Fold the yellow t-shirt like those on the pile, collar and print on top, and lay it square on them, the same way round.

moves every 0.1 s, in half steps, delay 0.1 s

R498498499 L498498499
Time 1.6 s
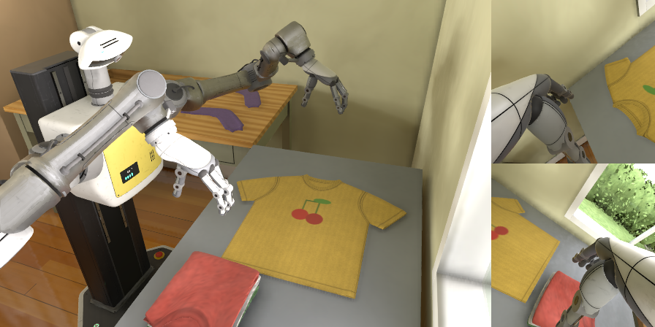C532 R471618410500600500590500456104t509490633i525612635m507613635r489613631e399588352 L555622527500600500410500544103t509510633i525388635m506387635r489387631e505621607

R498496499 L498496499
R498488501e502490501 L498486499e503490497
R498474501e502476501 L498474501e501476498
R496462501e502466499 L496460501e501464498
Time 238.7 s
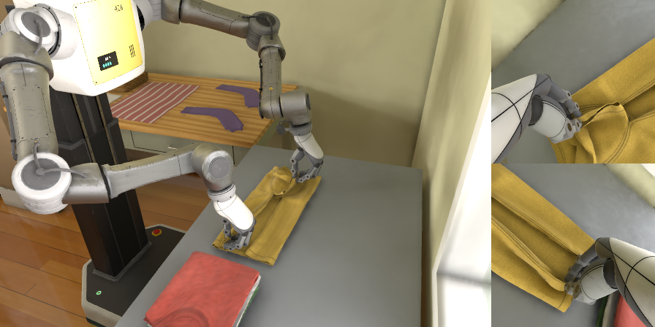C532 R481667431463591518582541460000t518546633i525560635m506559635r489555631e393602407 L532664492463591518418459540000t518455632i525441635m506441634r489444632e511572575

R504498499497500495500t501513495 L489502509497500495500t500492497
R502498499t501513495 L491502508t500492497
R502498499499500498500t501512495 L494500506t500492497e500500500
Rt501512495 L496500505t500492497e501496496
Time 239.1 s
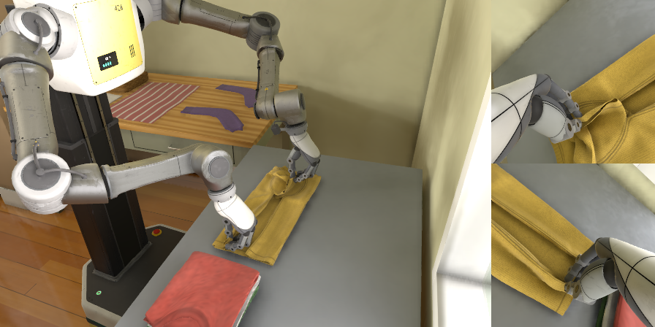C532 R483667430466592517583538459000t518546633i525560635m506559635r489555631e392603407 L530664493466593517417462541000t518455632i525441635m506441634r489444632e511573578

Rt501512495 Lt500492497
Rt501513495 Lt500492497
Rt501513495 Lt500492497
Rt501512495 Lt500492497
Rt501512495 L499498502499500498500t500492497
R498498501499500498500t501513495 Lt500492497
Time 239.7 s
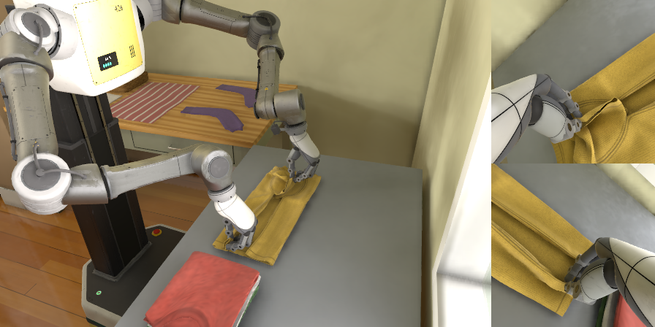C532 R483667430466593517583538459000t518546633i525560635m506559635r489555631e392603407 L530664494466592517417462541000t518455632i525441635m506441634r489444632e511572578

R498498501498500493500t501511496i499491497 L497498503497500495500t500493498i498505498
R497498503495500490500t500504499i499495499m500499500r500503500 L498498501497500491500t499498500i499502499m500499500r500497500
R498496501493500488500t499494501i500501500m500503501r500508500 L498498501495500488500t499506502i500497501m500495501r500492500
R498496501494500486500t498491501i500504500m500505501r500508500 L498498501493500488500t498509502i500495501m500494501r500492500
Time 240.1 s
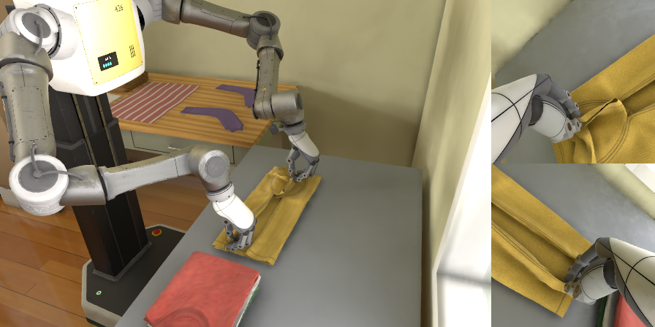C532 R483668430470594515585534459000t518546633i525560635m506559635r489556631e390604407 L531664494470594515416466542000t518455632i525440635m506441634r489444632e511573579

R499498502494500486500 L498498501493500488500t498510502i500494501r500493500
R499498502493500488500t499492501i500506500m500505500r500506500 L501498502495500488500i500495500m500496500r500495500
R499498502495500488500t499497500i500502500m500502500r500503500 L502496501495500490500t500503500i500498500m500498500r500498500
R500498500495500488500t499496500i500504500m500504500r500505500 L502498501495500490500t500503500i500497500m500496501r500497500
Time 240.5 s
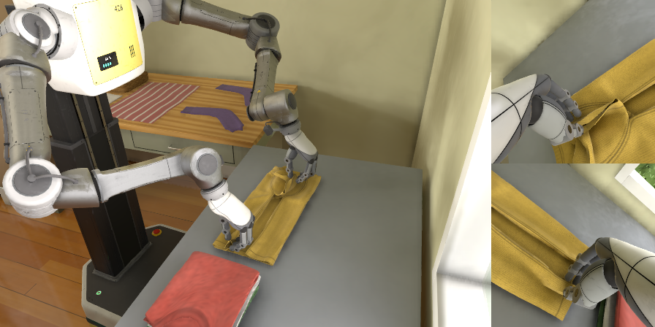C532 R483667430478597511587525457010t516538634i525564635m506564636r489563631e386606408 L531664493477597512413474543012t516464635i525435636m506435635r489435632e511575582

R502498499495500490500i500502500m500502500r500502500 L502498499495500490500t500502499i500498500m500498500
R502498501495500490500t499496500i500504500m500504500r500504500 L502498499495500490500t499503500i500496500m500497500r500496500
R502498501497500491500m500502500 L504496499495500490500i500498500r500498500
R504496499497500491500t499497500i500503500m500503500r500503500 L504498499495500490500t500503500i500497500m500497500r500497500
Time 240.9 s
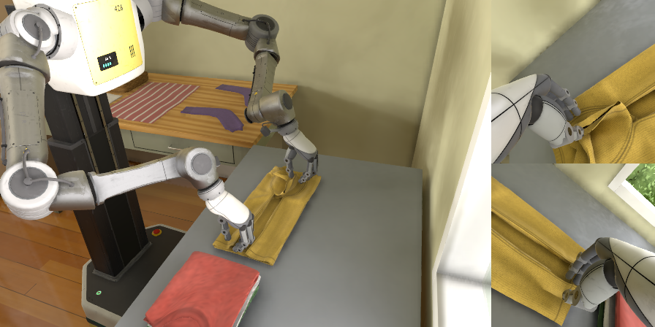C532 R484667429486599507589515457019t516533634i525568635m506568635r489569631e384607408 L532664493485599508412483544019t516467634i525432635m506432635r489431632e510577584

R507496496496500493500i500502500m500502500r500502500 L507498496497500491500t500503500i500498500m500497500r500497500
R512498495496500493500t500498500i500502500m500503500r500502500 L512498495496500493500i500498500e498504491
R514498494496500493500t500498500i500502500r500502500 L517498493496500493500t500502500i500498500m500498500r500498500e498502491
R516498494498500493500i500502500m500502500 L519498493496500493500e498504491
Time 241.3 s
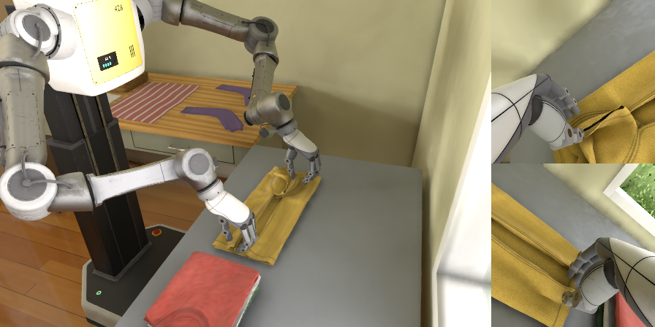C532 R486667428492600504590509457025t515530634i525571635m506571636r489572631e383608409 L534664492491599505411490544026t515470634i525429636m506428635r489427632e510578584

R516496494497500495500t500498500i500502500r500502500 L517498493496500493500t500502500i500498500m500498500r500499500
R514496494497500495500m500501500 L516498494496500493500m500499500r500499500
R512492495497500495500t500498500i500501500m500501500 L514494496m500499500r500499500
R510488495497500495500r500501500 L512488495497500495500t500501500
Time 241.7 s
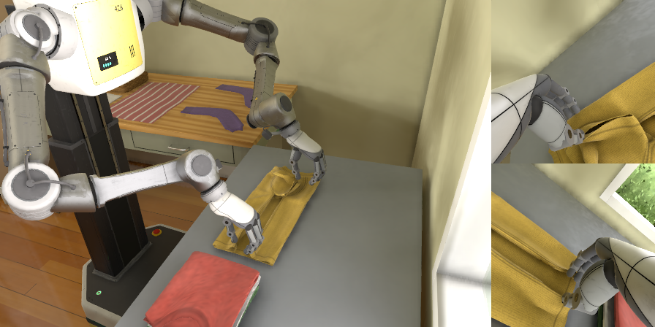C532 R490667427496600502590505456029t515528634i525574635m506573636r489574631e384609410 L538664490496600502410496544029t515472634i525426636m506426635r489426632e510579583

R509478497497500495500i500501500m500501500 L511480493497500495500t500501500i500499500m500499500r500499500
R509472497e511488493 L508474494497500495500
R507466498499500496500e512484489 L506466495
R504464499 L503464497
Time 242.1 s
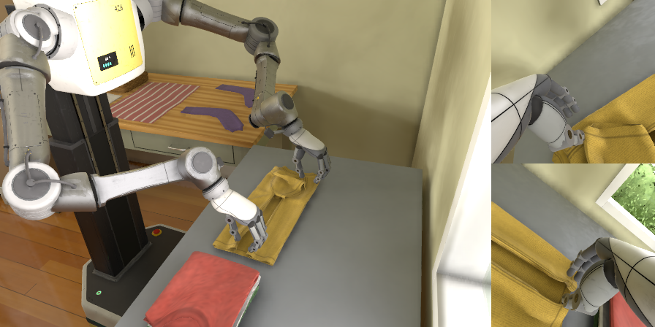C532 R492663425499600501590501456031t515527634i525574635m506574636r489575631e385608409 L541661488499600500410499544031t515473634i525425636m506425635r489425632e510578583

R502462501499498498500 L499462498501502498500
R501460498498494499500 L492458498501506498500
R499462498500486500500 L484456499500512500500e510468509
R498460499500480500500 L479454502500520500500e511462514
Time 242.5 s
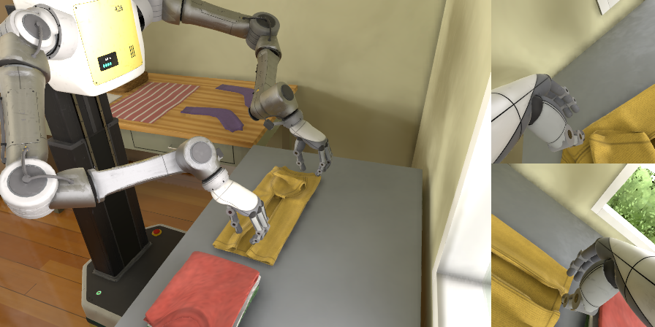C532 R493656425500600500591500458031t515527634i525575635m506575636r489575631e385604406 L541653487500600500411500546031t515473634i525425636m506425635r489425632e511574584

R498458499500476500500 L474452503500524500500e510462516
R498458499500474500500 L472450504500526500500e509460519
R499466498500478500500 L474458503499524502500
R498476499500484500500 L482470503499516502500
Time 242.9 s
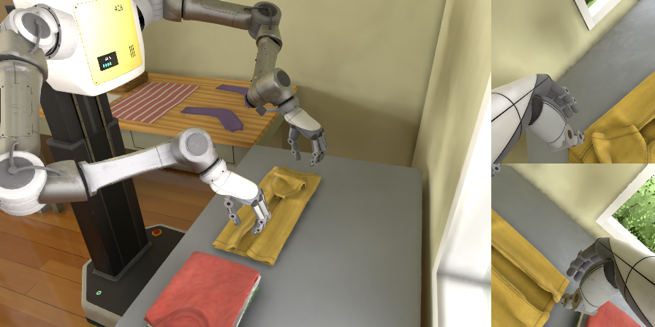C532 R493648424500600500596499473031t515527634i525575635m506575636r489575631e384597401 L536644487501600500420501559031t515473634i525425636m506425635r489425632e514566588

R498486501502490501500 L489486503499508502500
L497492503500504500500
R499498502500500500500
hold
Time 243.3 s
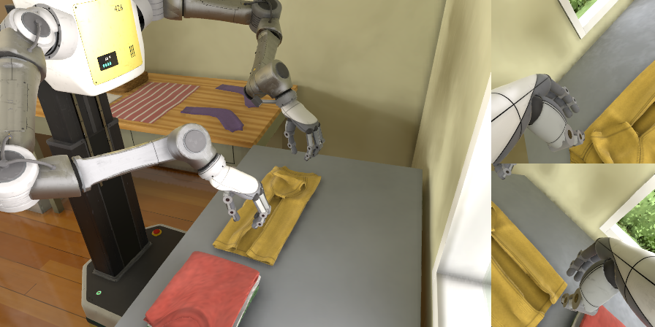C532 R493645424500600500598500481031t515527634i525575635m506575636r489575631e384593399 L534640488500600500425500566031t515473634i525425636m506425635r489425632e514562590

L498500501
R498498501
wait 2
L498500501
hold
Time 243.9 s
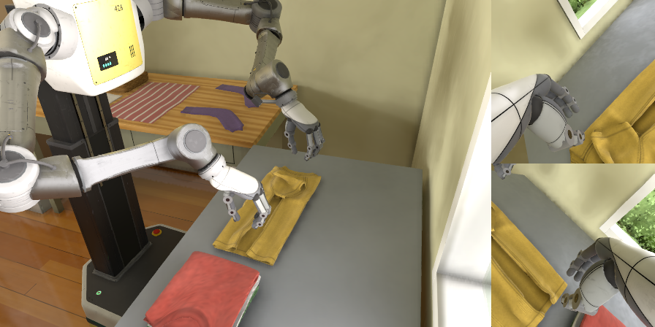C532 R493645424500600500598500481031t515527634i525575635m506575636r489575631e384593399 L534640488500600500425500566031t515473634i525425636m506425635r489425632e514562590

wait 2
L498498501
R500498500500498500500 L494498498500502500500
R501498498500492500500 L487498494500506500500
R501500496500488500500 L483498488500510500500
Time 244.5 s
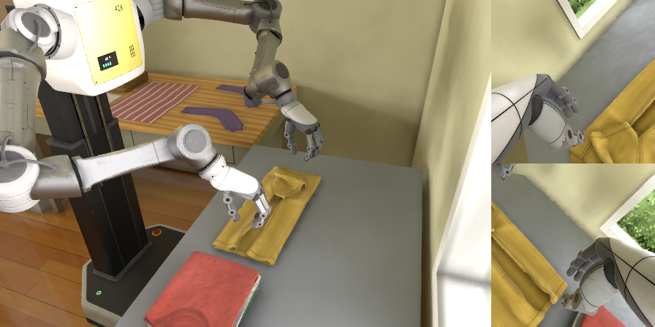C532 R493645424500600500598500481031t515527634i525575635m506575636r489575631e384593399 L534640487500600500425500566031t515473634i525425636m506425635r489425632e514563590

R504500495500482500500 L474498482500514500500
R505502491501476498500 L463500476500518500500
R505502489499470498500 L455502470500524500500
R508504488499466498500 L448502463500528500500e501498469
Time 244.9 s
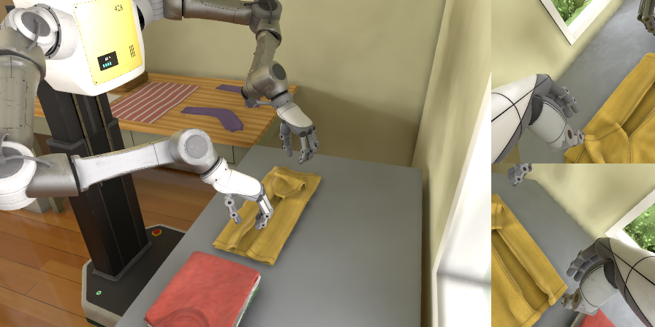C532 R494646423500600500600500494031t515527634i525575635m506575636r489575631e384590397 L529640484500600500432500573031t515473634i525425636m506425635r489425632e514563588

R508504488501464498500 L448504459500530500500e501496463
R508504488501464498500 L448504457500532500500e500496465
R507506492501464498500 L448506457499532502500e499498462
R507506492501466498500 L448506459498532501500e498498458
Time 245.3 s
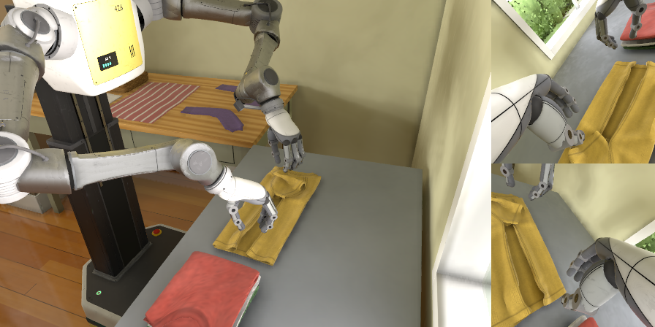C532 R496647420501600500598499519031t515527634i525575635m506575636r489575631e385583394 L518641475501600501449500586031t515473634i525425636m506425635r489425632e514562581

R506506494501466498500 L448506457498530499500
R506506495501468498500 L450508458500530500500
R506506495501468498500 L453510456500530500500
R503508497500470500500 L453510454499530502500
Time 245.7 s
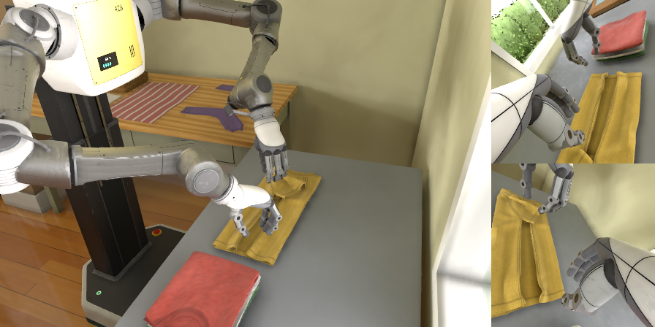C532 R497649418503600501592497540031t515527634i525575635m506575636r489575631e390577393 L509643467501600500467500594031t515473634i525425636m506425635r489425632e513562573

R504508499500470500500 L453510454499530502500
R502510501501470498500 L455510455500530500500
R504508501501472498500 L457512456500530500500e485484431
R501510502501472498500 L458516454500530500500e482482430
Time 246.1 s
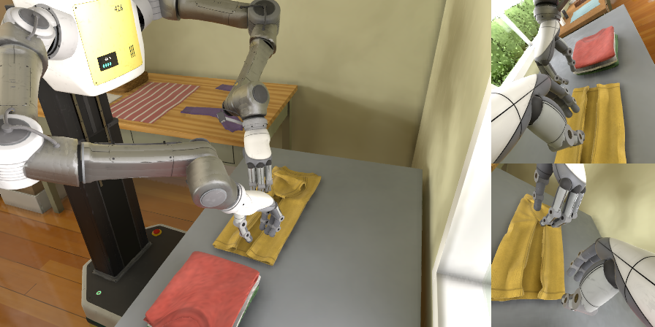C532 R499651417504600502579496561031t515527634i525575635m506575636r489575631e394576394 L498646456500600501491499600031t515473634i525425636m506425635r489425632e511560561

R503512503502472499500 L458518454500530500500e477478424
R502514501502474499500 L458520454501528498500e471476416
R501514502502474501500 L458522454502528499500e462470405
R501512504500476500500 L458524454502528499500
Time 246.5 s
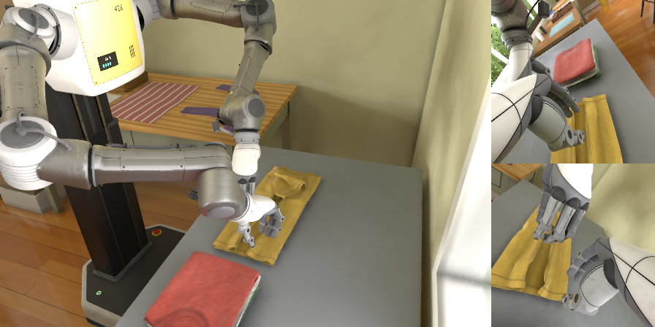C532 R499654417504600505568494573031t515527634i525575635m506575636r489575631e399579396 L490650448500600501510499600031t515473634i525425636m506425635r489425632e507556546

R503512505501478498500 L462524453502528499500e440462394
R503514505501478498500 L466524454502526499500e439484406
R501512504502482501500 L468522459502522499500e455528442
R500510506502484501500 L468520469502520499500e472560475
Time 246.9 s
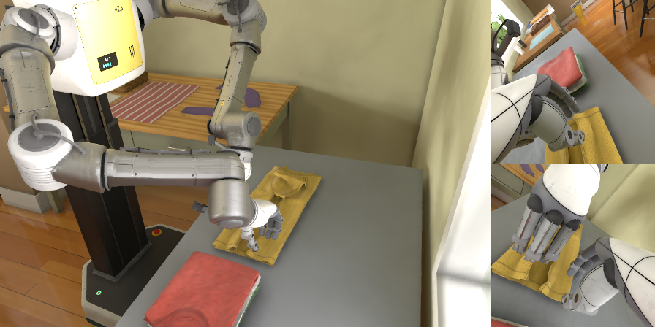C532 R500657417504600507552492585031t515527634i525575635m506575636r489575631e405581400 L482656436502600503532496595031t515473634i525425636m506425635r489425632e496550527

R500508506500488500500 L477516480502516499500e479560485
R500504506500492500500 L485508487500512500500
L488504492
R499498502 L492502498500502500500
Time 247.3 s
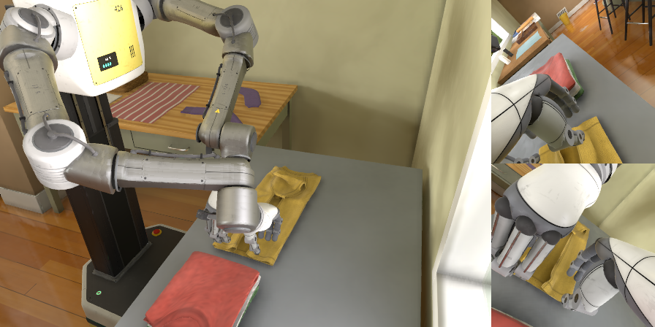C532 R500660418504600508545491589031t515527634i525575635m506575636r489575631e409583402 L477660431502600505542495591031t515473634i525425636m506425635r489425632e491559523

R499498502
hold
hold
hold
hold
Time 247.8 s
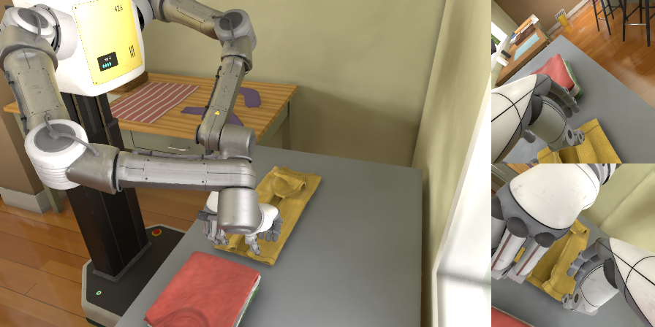C532 R501660418503600508544491589031t515527634i525575635m506575636r489575631e409583403 L476660429502600505544495590031t515473634i525425636m506425635r489425632e490561523

L496496505
R498496506 L498494506
hold
R499498504
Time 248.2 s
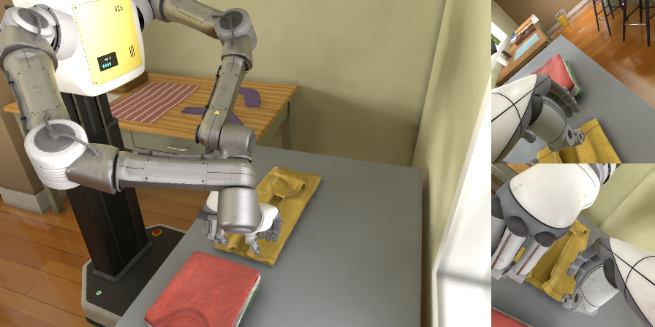C532 R501660418503600508544491589031t515527634i525575635m506575636r489575631e409583403 L476660430502600505544495590031t515473634i525425636m506425635r489425632e490560523

hold
hold
R497502503 L497502503
R497508503 L496508505
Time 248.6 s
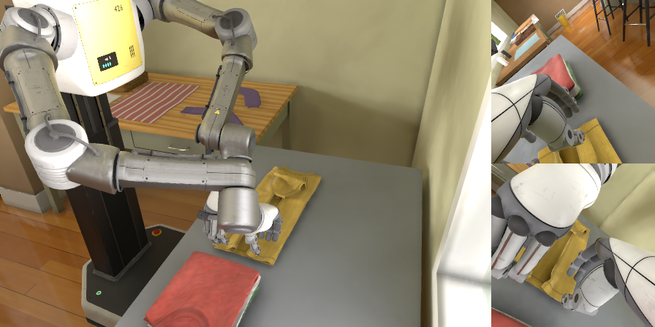C532 R501660418503600508544491589031t515527634i525575635m506575636r489575631e409583403 L476660430502600505544495590031t515473634i525425636m506425635r489425632e491560523

R499516504 L496518505
R499522502 L499524504
R498528501 L499528504
R498530501 L499528504
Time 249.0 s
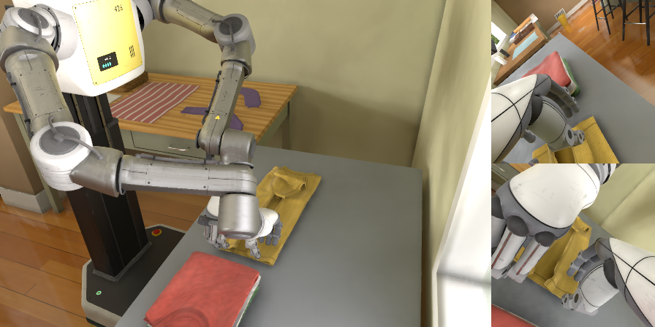C532 R501664418503600508544491589031t515527634i525575635m506575636r489575631e410585404 L476664430502600505544495590031t515473634i525425636m506425635r489425632e490564523

R499528504 L496528505
R499526504 L496526505
R497520503 L499520504
R498514501 L499512504
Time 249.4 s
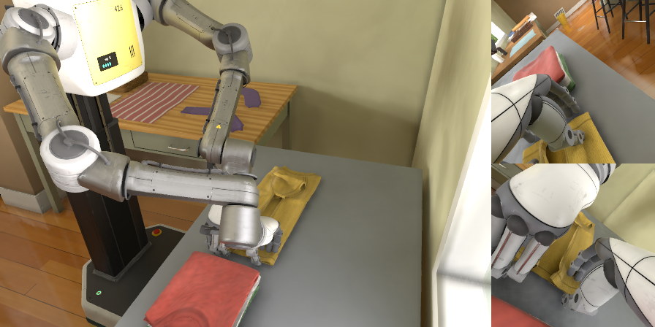C532 R501671418503600508544491589031t515527634i525575635m506575636r489575631e412589407 L476671430502600505544495590031t515473634i525425636m506425635r489425632e488570523

L499504504
hold
L499502504
hold
Rt500500501i500499500m500498499r500499500 Lt500499500i500502500m500502500r500501500
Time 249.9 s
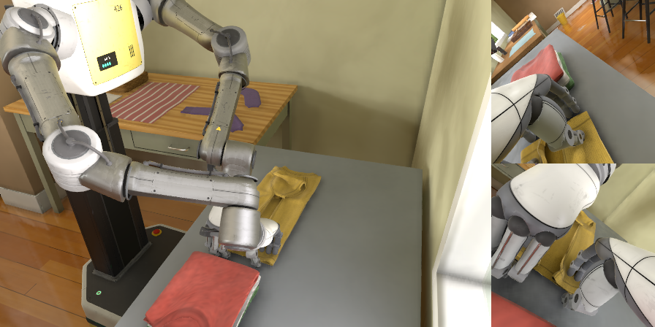C532 R501671418503600508544491589031t515527634i525575635m506575636r489575631e413589408 L476671430502600505544495590031t515473634i525425635m506425635r489425632e487572523

R499504504t500502500r500496500 L498502506t500496500m500501500r500505500
Rt500507498i500496499m500497499r500494500 L500502506t501491498i500505499m500502499r500506500
R500504506501498498500t501513497i499493498m500496499 L500502508t501486497i499508498m500503499
R500504508t501512497 L500502508t501487497m500504499r500503500
R500502508500500500500t500512497i499493498m500497499 Lt501487496i499506498m500504499
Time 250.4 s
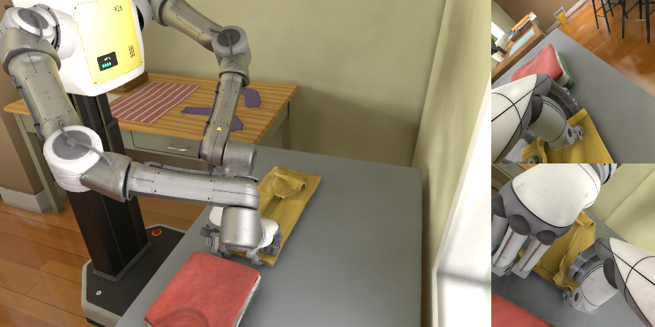C532 R501672418504600508544491590018t516536632i524570634m506571634r489569631e413590408 L477672431502600505544495590018t516465633i524432634m506428634r489431632e487572523

Rt500508498m500498500r500499500 L498500506t500490497i500505499m500503499r500502500e497502497
R499500504t499506498i500495499m500498500r500498500 L498500506t500493498m500503500r500502500
R499500504t499504499i500496500m500498500r500498500 L500498506t499496499
R500500506t499503499i500496500m500498500r500498500 L500498508t499496499i500503500m500503500r500502500
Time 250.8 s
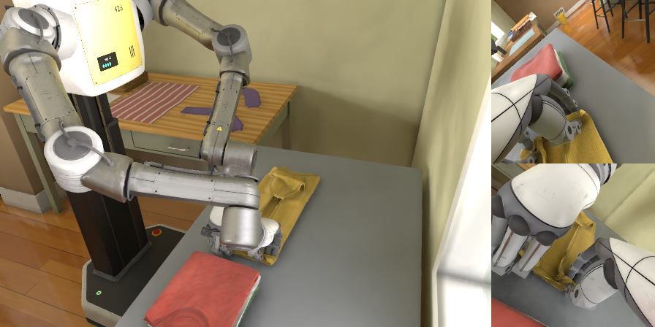C532 R501672419504600508544491589006t518544630i524566633m506568633r489568631e413590408 L477672431502600505544495590006t518456630i524436633m506432634r489433632e487571523

R500500506t499503500r500498500 L500498508t499495499i500504499r500502500
R500500506t499504499i500496499m500497500r500498500 L500498508t499495499m500503499r500502500
Rt499505499r500498500 L500498506t499495499i499504499m500503499r500503500
R498500506t499505498i499496499r500498500 L500498506t499495498i499505499m500504499
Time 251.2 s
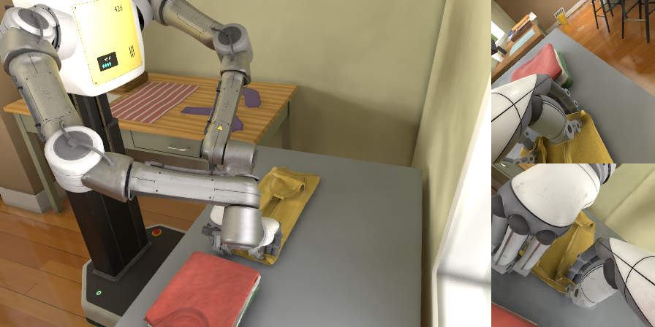C532 R501672420504600508544491589004t518544631i524563633m506565633r489565631e413590409 L477672432502600505544495590003t518455631i525437634m506433634r489435632e488570524

R500500506t499505498m500498500 Lt499495499
R500500506t499506498r500499500 L500498508t499495499
R500500506t499506498 Lt500494498i500506498r500501500
R500500506t500506498i500496499m500499500r500499500 L500500508t500493497m500503499r500502500
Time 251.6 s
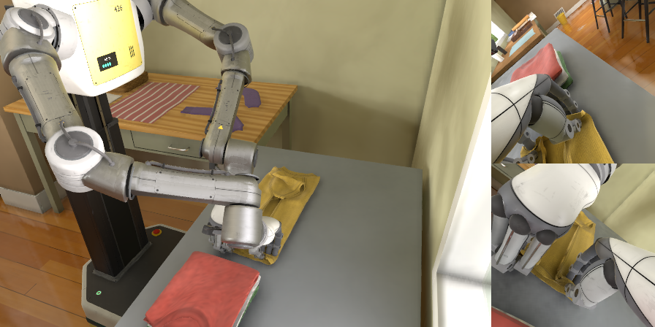C532 R502672420504600508544491589003t518544631i524563633m506564633r489563631e413590409 L477672432502600505544495590002t518455631i524437634m506435634r489437632e488570524

R500500508t500506498 Lt500493497m500504499
Rt500506498m500499500 Lt500493498
Rt500507498 Lt500494498
Rt500507498i499496499m500499500r500499500 Lt500493498
Rt500507498i499495499 Lt500493497i499507498r500501499
Rt500507498m500498500 Lt500493497
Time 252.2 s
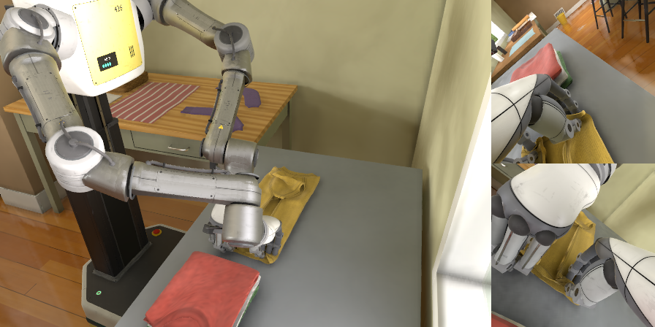C532 R502672421504600508544491589002t518544631i524562634m506563633r489561631e413590409 L478672433502600505544495590001t518454631i525437634m507436634r489439631e489570524

Rt500507498 Lt500493497
Rt500508497i500494499m500498500r500499500 Lt500493498
Rt500508497m500498500 Lt500493498
Rt500509497 Lt500493497
Rt500509497i499494498m500497500r500499500 Lt500492497m500504499r500501500
Rt500510497r500498500 Lt500492497
Rt500510497i499494498m500497499 L499498504t500492497
R497500503t500510496i499493498m500497499 Lt500492497
R499496504t500511496e508492502 L500494506501500498500t500492497
R499490504t500511496 L498488506502500499500t500492497
R500480506t500511496m500497499r500499500 L498478506502500499500t500492497i499507498
